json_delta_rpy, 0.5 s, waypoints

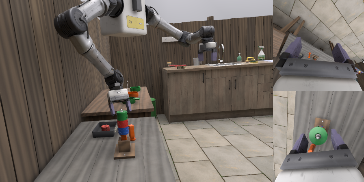R 217 -411 927, 38 -29 -88, -61 -80 0, 70. L 485 211 1126, 1 -3 -100, 88 -47 3, 94. Base. Camera 780 -1154 1188, -52 83 -18, 85 52 -7

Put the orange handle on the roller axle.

{"right": {"position": {"x": -12.6, "y": 48.2, "z": 45.9}, "rotation": {"roll": 3.8, "pitch": 5.4, "yaw": 1.6}, "grip": 0.85}, "left": {"position": {"x": 0.0, "y": -0.4, "z": -0.1}}}
